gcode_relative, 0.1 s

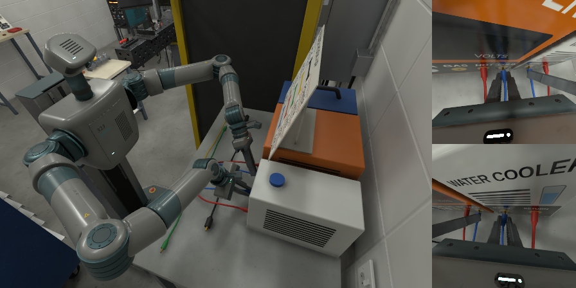R 686 9 59, 46 37 -81, -1 -91 -42, 14. L 688 112 59, 45 -38 -81, -1 -91 42, 14. Base. Camera 781 -477 820, -29 65 -71, 93 35 -6

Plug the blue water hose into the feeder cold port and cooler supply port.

T1 G91 G1 X5.7 Y0.0 Z0.0 A0.0 B0.0 C0.0 S0.4
T2 G91 G1 X5.2 Y-0.2 Z0.5 A0.0 B0.0 C0.0 S0.4
